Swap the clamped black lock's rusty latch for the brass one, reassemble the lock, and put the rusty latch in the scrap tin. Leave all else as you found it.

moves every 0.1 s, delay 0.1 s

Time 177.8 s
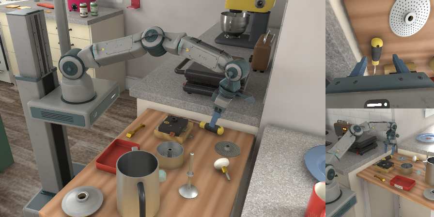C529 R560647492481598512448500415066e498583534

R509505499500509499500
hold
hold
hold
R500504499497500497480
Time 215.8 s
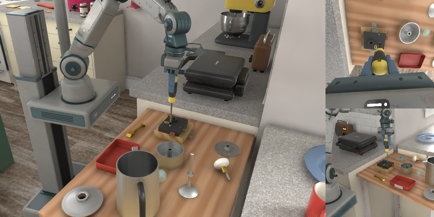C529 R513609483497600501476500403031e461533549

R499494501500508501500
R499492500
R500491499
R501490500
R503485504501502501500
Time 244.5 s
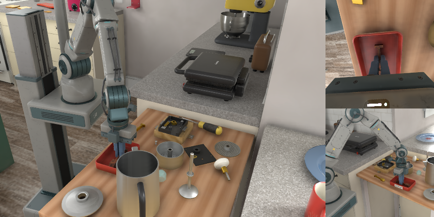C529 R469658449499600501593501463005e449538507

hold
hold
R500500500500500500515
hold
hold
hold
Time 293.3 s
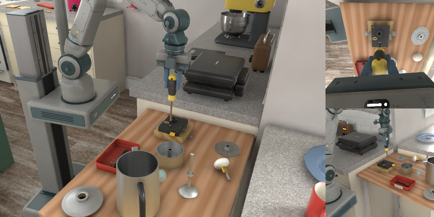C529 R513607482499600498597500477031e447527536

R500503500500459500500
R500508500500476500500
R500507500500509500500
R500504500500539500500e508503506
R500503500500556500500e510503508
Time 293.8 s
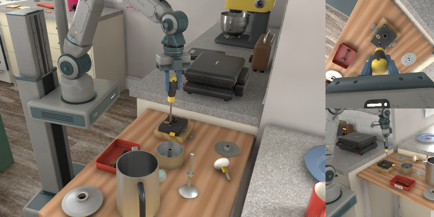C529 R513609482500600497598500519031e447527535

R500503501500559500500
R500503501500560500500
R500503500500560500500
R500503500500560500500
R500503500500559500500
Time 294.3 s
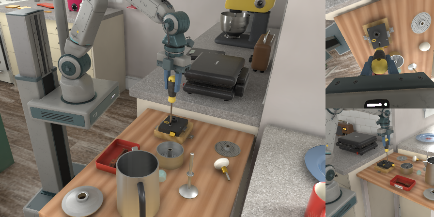C529 R513609482498600498574500433031e450528537

R500503501500559500500e511505509
R500503501500560500500
R501503501500560500500
R501503501500560500500
R501503500500560500500
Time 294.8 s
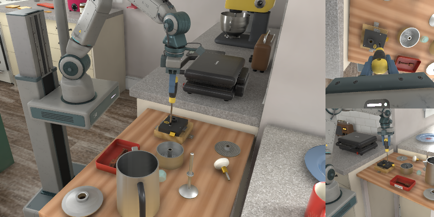C529 R513609483497600500480500402031e454529541

R501503501500559500500
R500503501500559500500e512506511
R500503501500560500500
R501503501500560500500
R501503500500560500500
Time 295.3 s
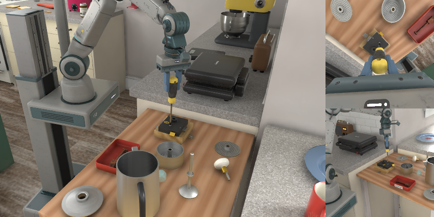C529 R513609483499600503405500467031e458532546

R501503500500560500500
R501503500500560500500e515510515
R501503501500559500500
R501503501500559500500
R501503501500559500500
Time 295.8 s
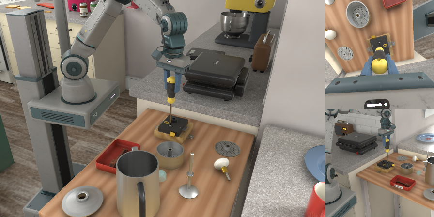C529 R513609483502600503431499572031e465537554

R501503500500556500500e519515515
R501503500500537500500
hold
R500503501500504500500
hold
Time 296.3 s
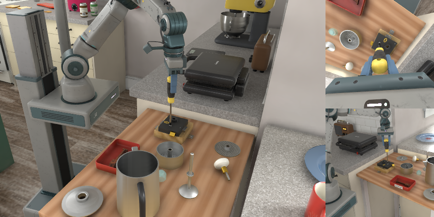C529 R513609483502600501487499599031e470540558

hold
R500498500500492500500
R500494500501482500500
R500493500501466500500
R500495500500454500500
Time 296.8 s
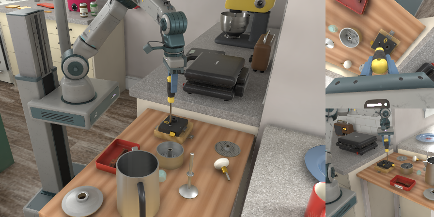C529 R513608483502600502471499596031e467538556

R500498501500447500500
R500499501500446500500e488491488
R500499500500445500500
R500500500501445500500
R499500500501445500500
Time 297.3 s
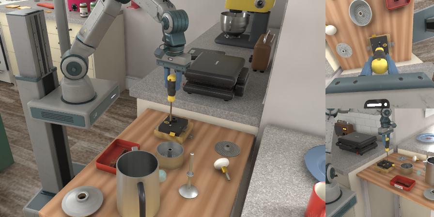C529 R513607483500600503409499541031e462534551

R499500500500446500500
R500499500500446499500e491495492
R500499500500445500500
R500499500500445500500
R499499500500445500500
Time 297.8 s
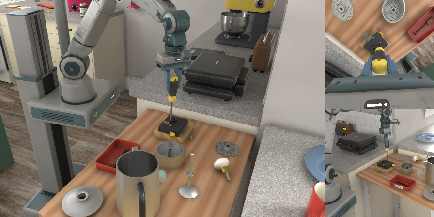C529 R513607483498600502421500439031e456530544

R499500499501446500500
R500500499500446500500
R500500499500445500500
R500499500500445500500e494497496
R500499500500445500500
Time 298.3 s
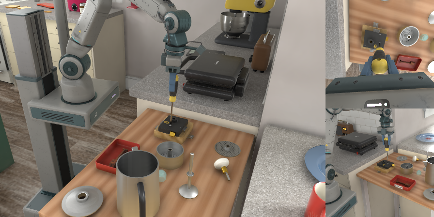C529 R513607482497600500506500400031e452529540

R500500500500445500500
R500500500500445500500
R500499500500446500500
R500499500500446500500
R500500500500445500500
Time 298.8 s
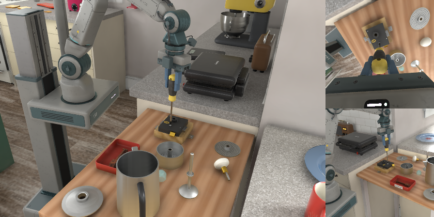C529 R513607482498600498581500441031e449527537

R500500500501445500500
R500500500501447500500e496499496
R500503500500459500500
R500507500500477500500
R500506500500509500500
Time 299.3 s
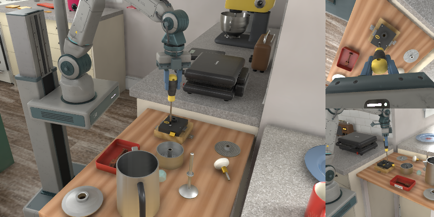C529 R513608482500600498596501528031e446527535

R500503500500539500500
R500503501500555500500
R500503500500559500500
R500503500500560500500
R500503500500560500500
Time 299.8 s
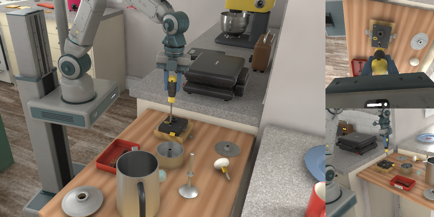C529 R513609482499600497595500469031e448527536

R500503501500559500500e510504509
R500503501500559500500
R500503501500560500500
R500503501500560500500
R500503501500560500500
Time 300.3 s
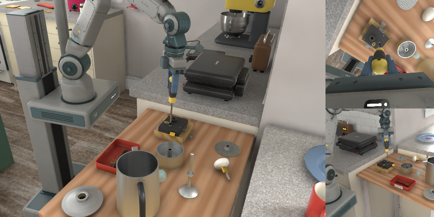C529 R513609482497600499521500402031e452529540

R501503501500559500500
R501503501500559500500e513506510
R501503500500560500500
R501503501500560500500
R501503500500560500500
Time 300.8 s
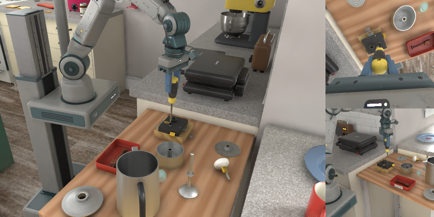C529 R513609483498600502427500432031e457531544

R500503500500559500500
R501503500500559500500e513507513
R501503501500560500500
R501503501500560500500
R501503501500559500500
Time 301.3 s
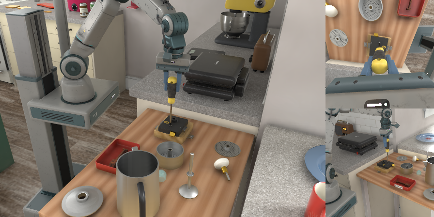C529 R513609483501600503404500529031e462534550

R501503500500559500500e517514516
R501503500500560500500
R501503501500556501500
R500503501500536500500
R500503501500515500500
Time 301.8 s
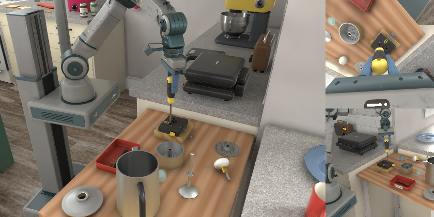C529 R513609483502600501482499598031e470540558

hold
hold
R501498500500493500500
R500494500501482500500
R500493500501467500500
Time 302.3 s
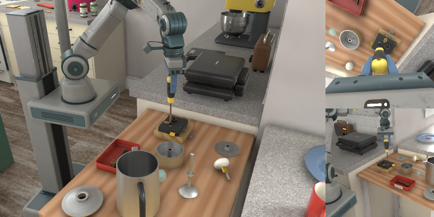C529 R513609483502600501484499599031e470540558

R499495500500454500500e488489489
R500498501500447500500e488490489
R500500501500445500500
R500500500500445500500
R499499500500445500500
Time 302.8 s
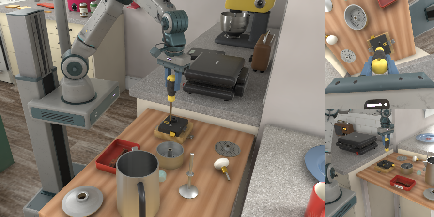C529 R513608483501600503419499558031e464535552

R499499500501446500500
R499499500501446500500
R500499499500445500500e493496491
R500500500500445500500
R500500500500445500500
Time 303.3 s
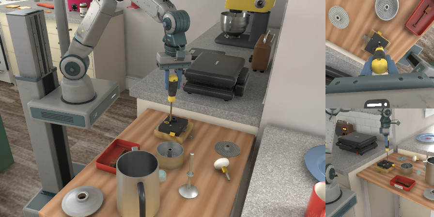C529 R513608483498600503410499456031e457531545

R499499499500446500500
R499499499500446500500
R500500500501445500500
R500500500501445500500e494497494
R500499500500445500500
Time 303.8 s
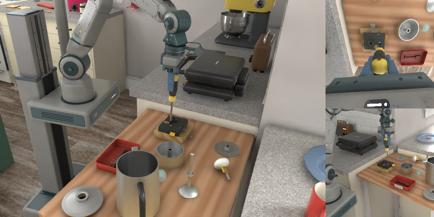C529 R513608483497600501477500403031e454529541

R500499501500445500500
R500500500500446500500
R500500499501446500500
R500500500500445500500
R500499500500445499500
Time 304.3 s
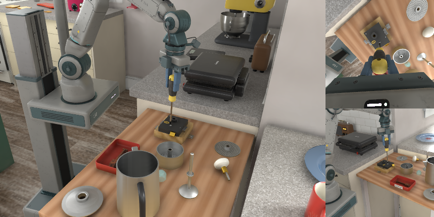C529 R513608482497600498568501426031e450528538

R500499500500445499500e494498497
R501499500500445500500
R501500500500448500500
R500504500500459500500
R499507499500476500500
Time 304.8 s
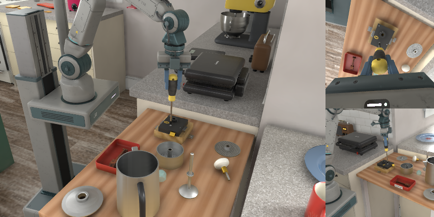C529 R513608483500600497599500514031e447527535

R500506500500508500500
R500503500500537500500
R500503500500551500500
R500503501500555500500
R500503501500556500500
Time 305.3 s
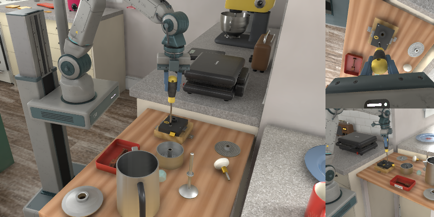C529 R513609482499600497599500483031e448527536

R500503501500556500500
R500503500500555500500e511504508
R500503500501555500500
R500503501500556500500
R500503501500556500500
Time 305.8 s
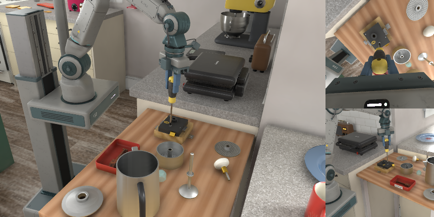C529 R513609482497600499550500414031e451528539

R500503501500555500500
R501503500500555500500
R501503501500556500500e512505509
R501503501500556500500
R501503501500556500500
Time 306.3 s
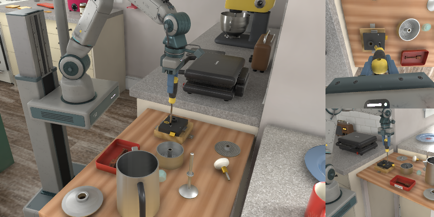C529 R513609483497600502448500414031e456530544

R500503500500556500500
R500503500500556500500
R501503501500555500500e512507512
R501503501500555500500
R501503501500556500500
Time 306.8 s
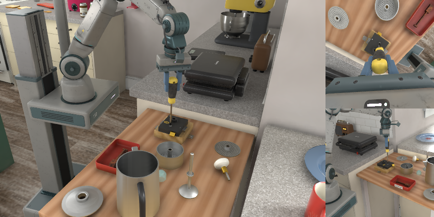C529 R513609483499600503401500484031e460532547

R501503500500557500500
R501503500500557500500e515511514
R501503500500557500500
R500503500500554500500
R500503500500536500500
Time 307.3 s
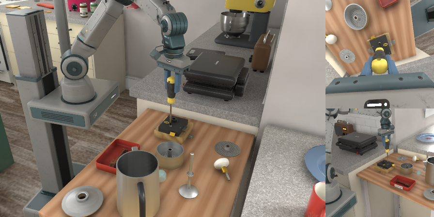C529 R513609483502600503430499571031e466537554

R500503500500517500500
hold
hold
R500500500500498500507
R500498500500493500500
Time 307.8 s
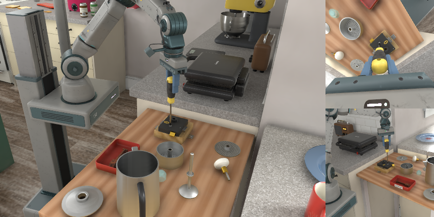C529 R513609483502600502453499588031e467538556

R500495500500494500500
R500492500500497500500
R500491500
R500490500500499500500
R502488502501496499500
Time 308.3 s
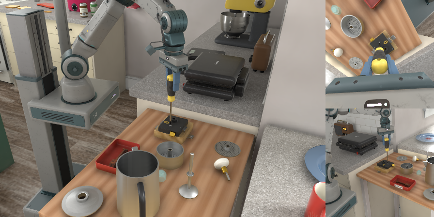C529 R513607483502600502447499585032e466537555

R506486505502491498500
R514491511504478496500
R522497517506464494500e497497490
R526502522509455493500e503502486
R528504524511452494500
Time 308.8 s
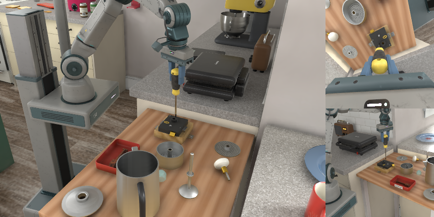C529 R518602487506599509424499565032e464535552

R527505525512451496500
R526505524512451498500
R525505524512451500500
R524505523512451501500
R521508521512453503500
